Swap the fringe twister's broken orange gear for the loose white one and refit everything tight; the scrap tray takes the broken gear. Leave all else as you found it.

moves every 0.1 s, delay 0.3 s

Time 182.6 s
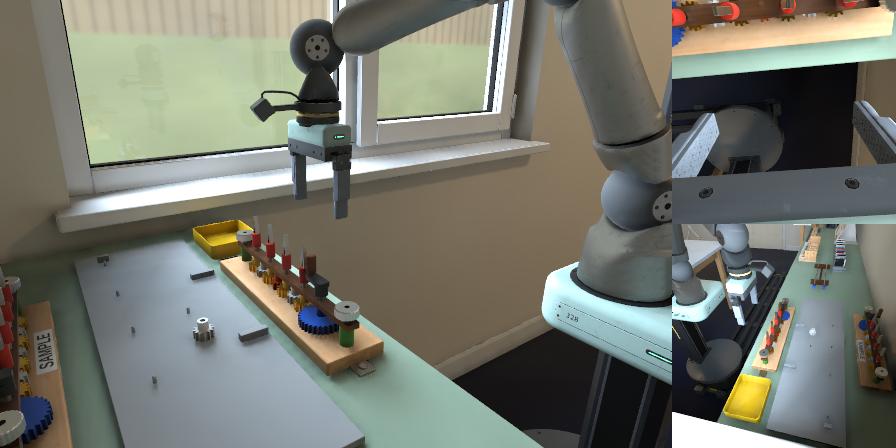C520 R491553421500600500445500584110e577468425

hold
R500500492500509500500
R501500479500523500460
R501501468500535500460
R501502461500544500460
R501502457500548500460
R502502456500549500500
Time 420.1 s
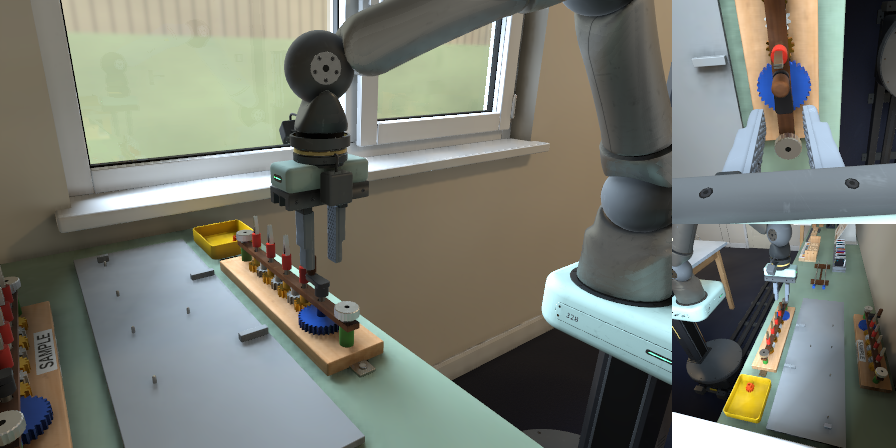C520 R493554381500600500583500555048e578472402

R525480500
R524491500
R518497500
R510500499
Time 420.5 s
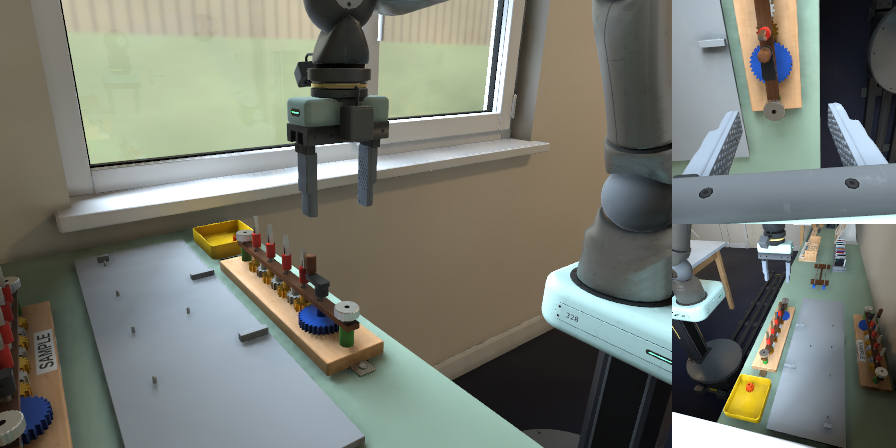C520 R501540381500600500583500555070e587466406

hold
hold
hold
hold
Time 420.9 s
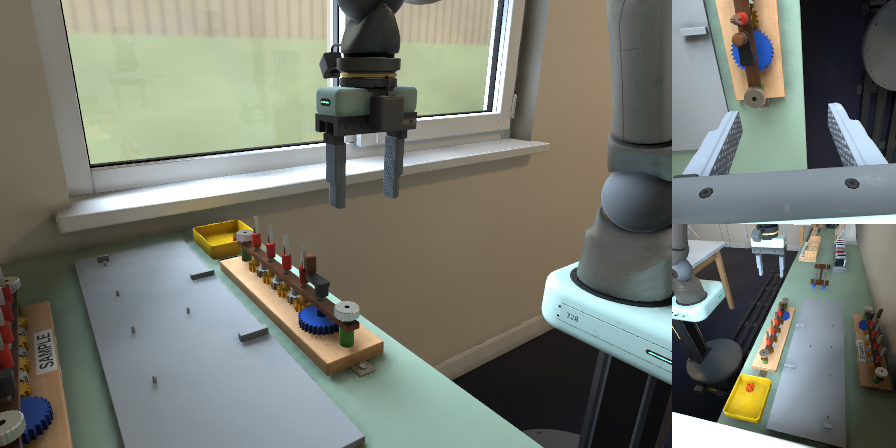C520 R507539381500600500583500555070e591464408

hold
hold
hold
hold
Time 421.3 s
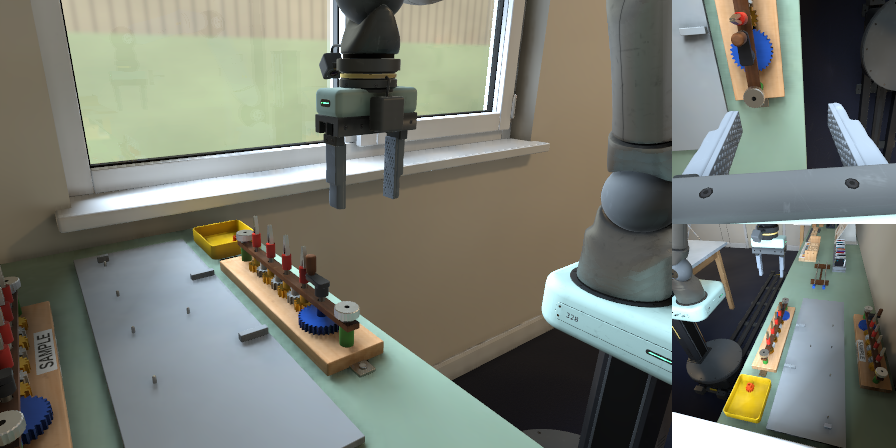C520 R506539381500600500583500555070e591464408

hold
hold
hold
hold
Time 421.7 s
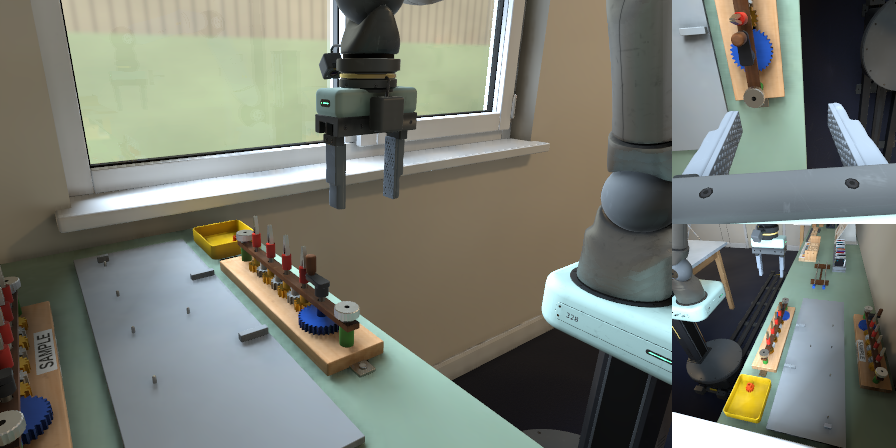C520 R506539381500600500583500555070e591464408

done
